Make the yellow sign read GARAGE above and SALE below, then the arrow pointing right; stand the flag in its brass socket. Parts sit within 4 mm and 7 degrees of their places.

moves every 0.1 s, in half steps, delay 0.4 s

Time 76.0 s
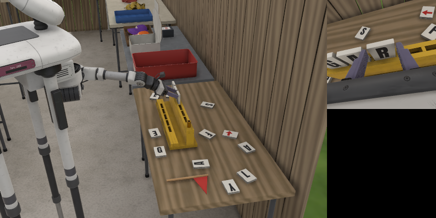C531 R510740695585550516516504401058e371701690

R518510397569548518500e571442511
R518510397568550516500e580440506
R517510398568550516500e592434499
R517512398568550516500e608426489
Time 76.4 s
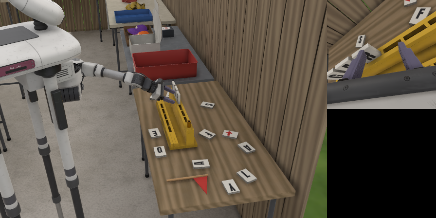C531 R510740677583553514487544411070e378691692

R518514397568550516500
R517514395567550515500
R515518396565552516500e615452459
R517522398565552516500e612466454
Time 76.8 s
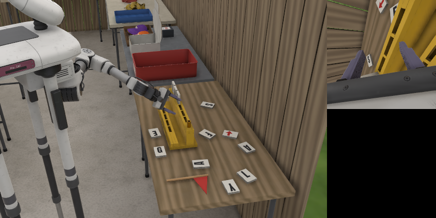C531 R513743655581557512453577456070e398676692

R517526398564552514500e610482445
R517534398563552513500e609492438
R515542399561552514500e611490424
R513544400561552514500e602502423
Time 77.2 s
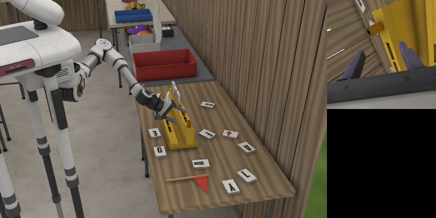C531 R517747633579560511439577518070e423666684

R513546403560552513500e593510418
R511544410553548511500
R512538420547544510500e567506421
R512532436539536506500e548520442
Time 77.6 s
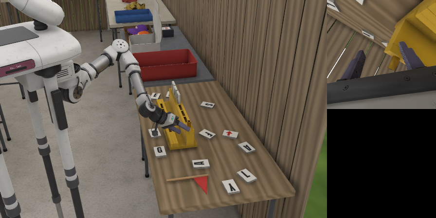C531 R520753614577563509448554566070e441664673

R509530451531528506500e536518452
R508526470519518505500
R507520484510510502500
R505512493
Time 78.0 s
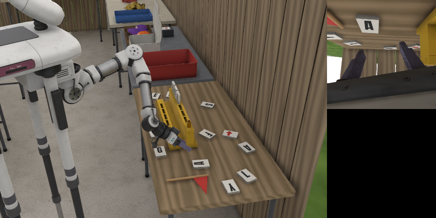C531 R524763593575566508479513597070e461667653

hold
hold
R500500500500500500500
hold
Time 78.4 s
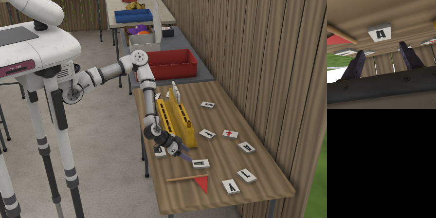C531 R525769587574567507490500600070e465670647

hold
R514516504
R528534505
R534546506500502500500
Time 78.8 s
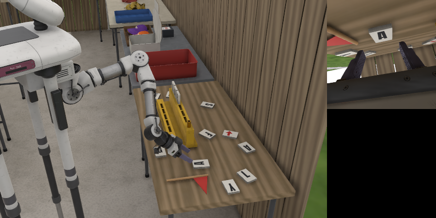C531 R525769587574567507490500600070e465670647

R532548507
R524540504
R514530501
R506516501
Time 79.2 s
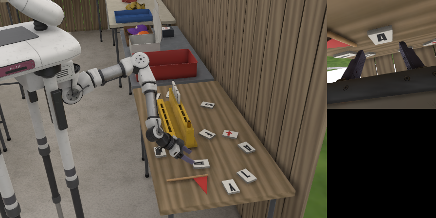C531 R529774588574567507491500600070e467675646

hold
hold
R500498500500500500475
hold
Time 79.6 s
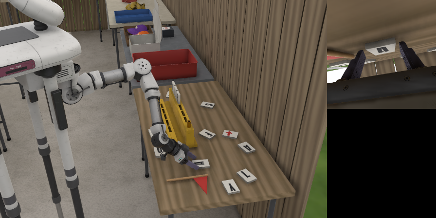C531 R534782588574567507491500600070e468680645

R500500500
hold
hold
hold
hold
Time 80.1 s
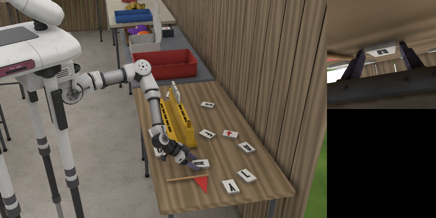C531 R534782588574567506491500600063e468680645

hold
R500478503497498500500
R498454510493494501500
R496432527482482500500
R492420543469470500500
R489408559459460498500e442452571
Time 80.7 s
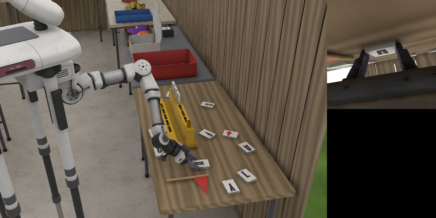C531 R534782588574567506491500600055e467679646

R488400564453456497500
R488398567452454498500
R488398567452452498500
R488398567453452497500
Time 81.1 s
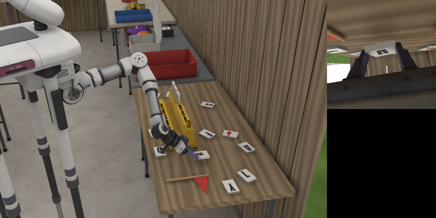C531 R533768594573568507478513597055e462672654

R488404570452450496500
R487422576446444495500e419492552
R487446584441440495500e419514552
R485472588438436494500
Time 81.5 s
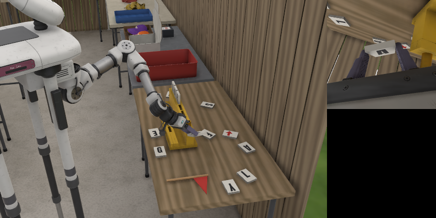C531 R530744609571569508445548569055e441661672

R483492592438432494500
R483504592438432494500
R483506592440432493500
R483508592440430493500
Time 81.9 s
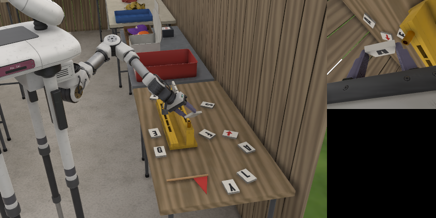C531 R526728626570571510429568516055e423663683

R483508592440430493500
R485510591441430492500
R485512588442432493500
R484512581447436492500
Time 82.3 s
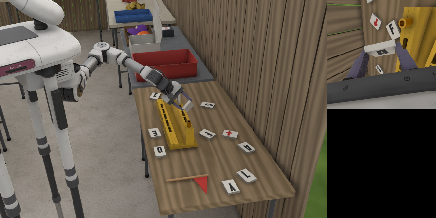C531 R523728646568573512442563449055e408679691

R485510572454442491500
R489514561464454494500
R491518549473466496500
R494520534485480497500
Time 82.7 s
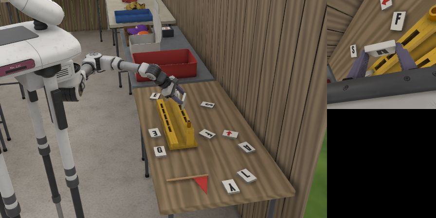C531 R519730666565575513483531406055e397693692

R497520521494492499500
hold
R500504500500500500500
hold
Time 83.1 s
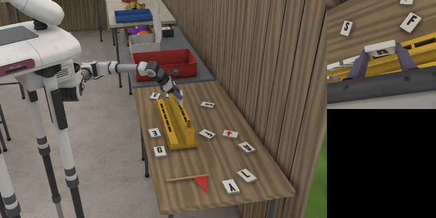C531 R517734678564575515515507401055e393700691

R500500500
hold
R501506504
R501510507502500499500
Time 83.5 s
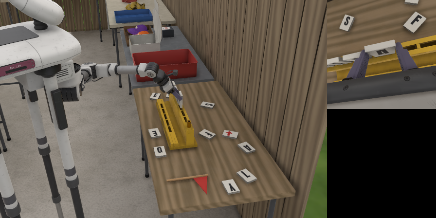C531 R516736679564575515517505402055e392701691

R501512507
R501512504
R500512503
R500510500
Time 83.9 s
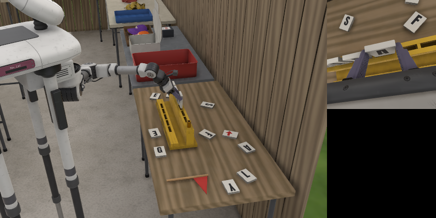C531 R517737680564575515517505402055e392702691

R500512497
R500512497
R500508497
hold
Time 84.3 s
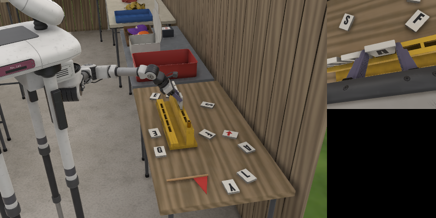C531 R517740681564575515517506402055e392703691

hold
R498508501496500498500
R498516504493500498500
R498518504494500499500
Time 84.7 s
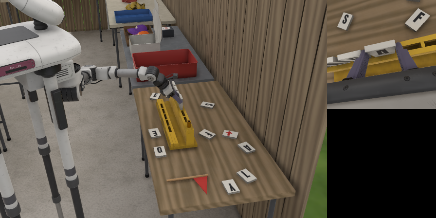C531 R517741681564575516517506402055e392705691

R500514503497500500510
R501508502497500500503
hold
hold
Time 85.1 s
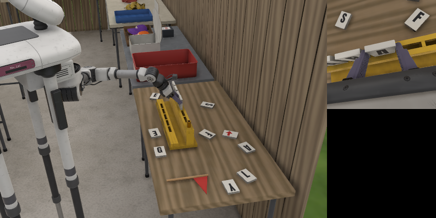C531 R516744681565575513517502401055e391707690

hold
hold
hold
hold
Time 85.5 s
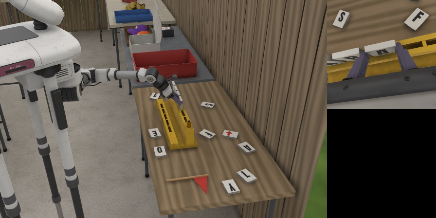C531 R517745681565575512517501401058e390707690

hold
R487486497
R474472493497498500500
R464472478481490503500e474488503
R460484461462482508512
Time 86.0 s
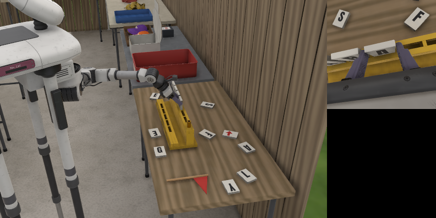C531 R517745681565575512517501401058e391707690

R461506444445474512500
R463524434436466517500
R468532430433462522500
R468536430432460528500
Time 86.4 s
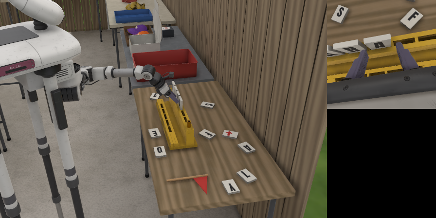C531 R509740676563578506524488404058e386706690

R465538430434460534500
R465538430438460538500
R465538430442460543500
R465540433445460546500
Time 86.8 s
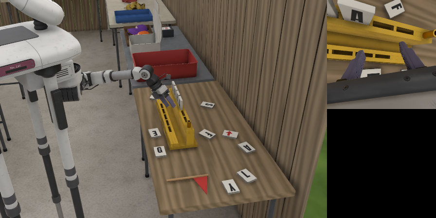C531 R502746662552583481553451430070e385715688

R466540434449462548500
R466540434453464550500
R469538440460468552500
R472534448467472548500
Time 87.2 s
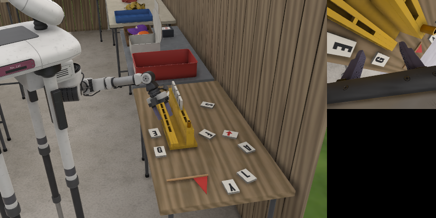C531 R495754647536583457583450475070e387723684

R477532457475480539500
R483528467482484531500
R491522476488490520500
R494520484493494511500
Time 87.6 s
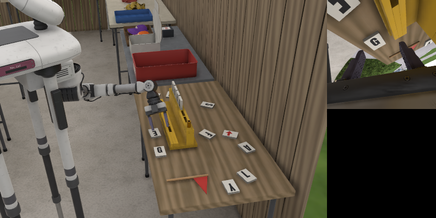C531 R488763634520576438598482509070e388729681

R498512491
hold
hold
hold
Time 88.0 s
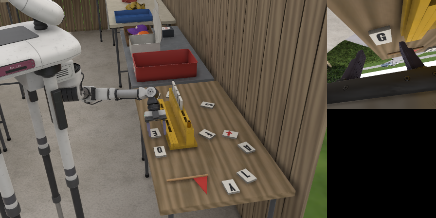C531 R486768628513572432598499518070e389731680

hold
hold
R501498502
Re503506497
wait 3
R503518485
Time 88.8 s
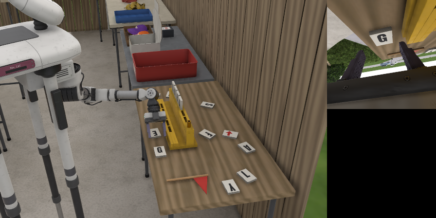C531 R486768628513572432598500518070e390732679

R506534469
R509544461
R507546465
R505542475
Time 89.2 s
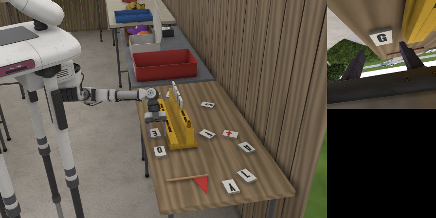C531 R486768628513572432598499519070e390733679

R503532487
R502518496
hold
hold
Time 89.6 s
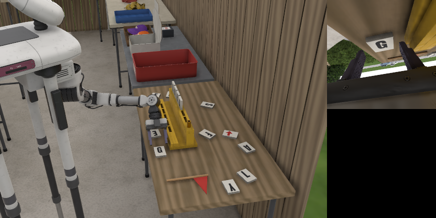C531 R488778620513572432598500518070e392737676

R500498500500500500475
hold
hold
hold
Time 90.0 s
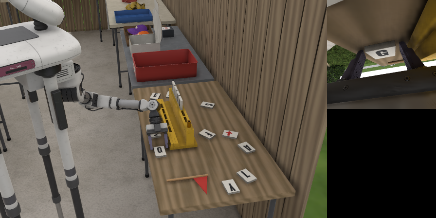C531 R488781619513572432598499519070e392738675

hold
hold
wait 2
R500478500500500500490
R501452502
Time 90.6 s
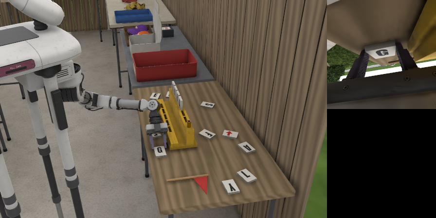C531 R488781619513572432598499518055e392738675

R508430509507506489500e504478515
R517420520515512474500
R531424537527522457500
R541432549538530442500
R546438555545536439500
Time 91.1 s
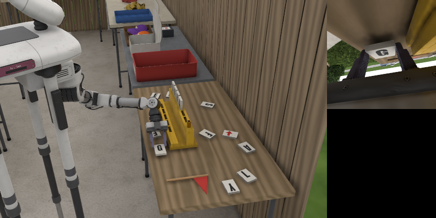C531 R488774620513572432598499518055e393735677

R546440555551536442500
R546440555555538447500
R544442557559538449500
R544444559564538455500
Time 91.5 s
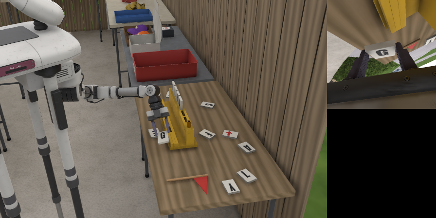C531 R495758628529579447593463495055e393726683

R544444559566538461500
R544448559568538467500
R543452558571536470500
R539464553569532477500
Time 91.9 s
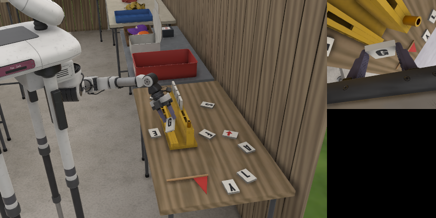C531 R505746640549582471566443450055e394714688

R535478549564528483500
R529494544554522489500
R521506537540516492500
R511516529525510495500
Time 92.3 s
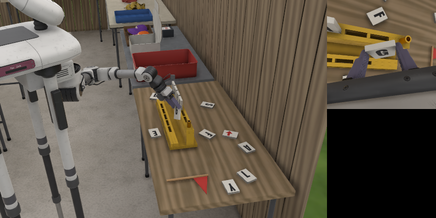C531 R514735653564577498535469412055e396702691

R504518520513504497500
R500512510
R500504503
hold
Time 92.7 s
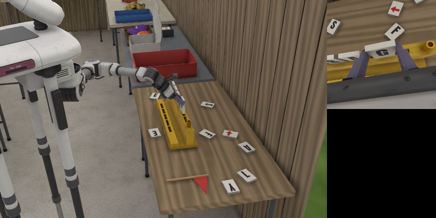C531 R520734662570570514519501402055e397697692

hold
R498508501
R498516504
R498516504
R498512501
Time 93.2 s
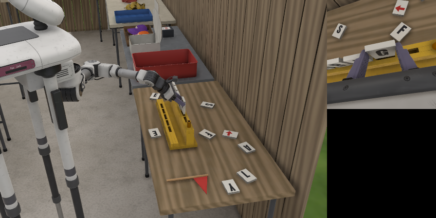C531 R520736664571569516518505402055e397698692

R500512500
R502512499
R502508499
hold
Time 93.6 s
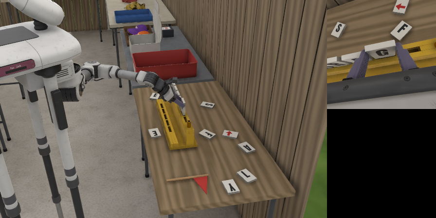C531 R519739664571569516518504402055e396700691

hold
hold
R498508501497500500500
R498516504494500499500
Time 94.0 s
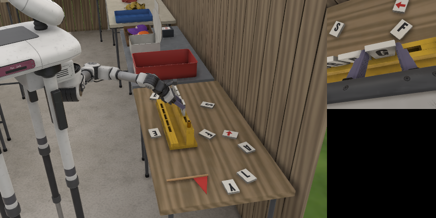C531 R520741664571569516518504402055e396701691

R500518503494500499500
R501514502496500498510
R500506503497500500503
R498502501
hold
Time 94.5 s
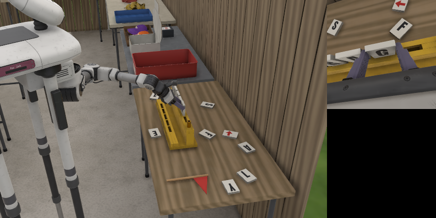C531 R519743665571569515518502402055e395703691

hold
hold
hold
hold
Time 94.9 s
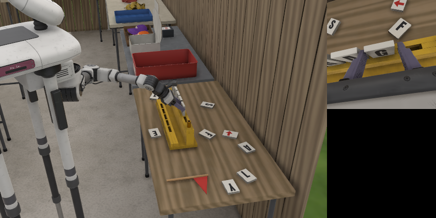C531 R519744664571569513518500402061e395704691

hold
R490490498
R479478497
R471468496
R471462496
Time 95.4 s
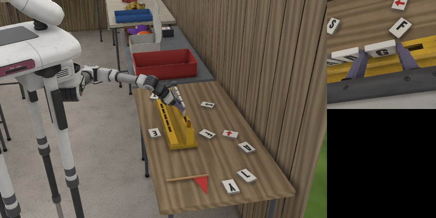C531 R519744665571569513518500402058e395704691

R481460495
R493464498
R499478498
hold
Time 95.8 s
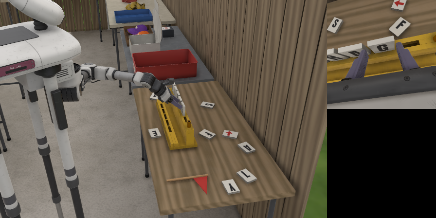C531 R514738664571569513518500402058e390701692

hold
hold
hold
hold
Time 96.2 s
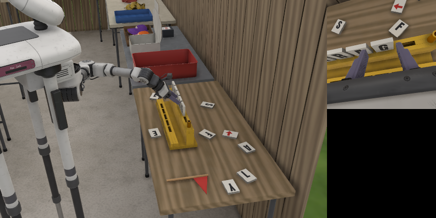C531 R513733664571569513518500402058e389698692

B501501500
B504504500
B509510500
B514516500
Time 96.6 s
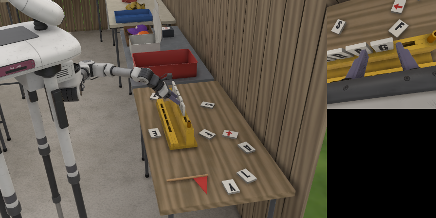C531 R513733664571569513518500402058e389698692

B519522500
B523528500
R501500502 B527533500
B530536500
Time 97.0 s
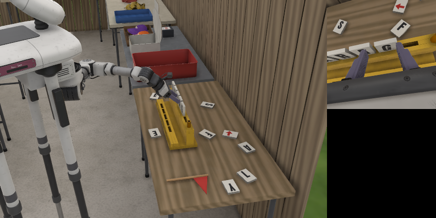C531 R513733669571569513518500402058e390698697

B533538500
B534540500
B535541500
B535542500
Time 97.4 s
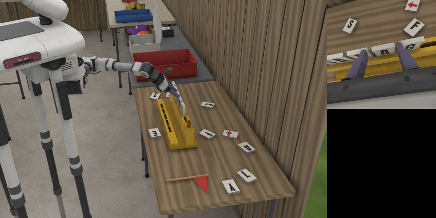C531 R513733686571569513518500402058e390698715

B534540500
B532538500
B529535500
B526531500
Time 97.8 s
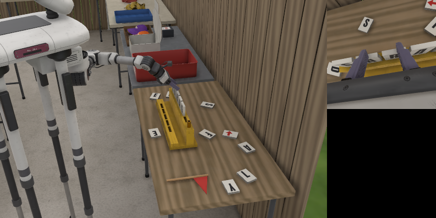C531 R513733710571569513518500402058e390698738

B522526500
B518521500
B513515500
B507509500
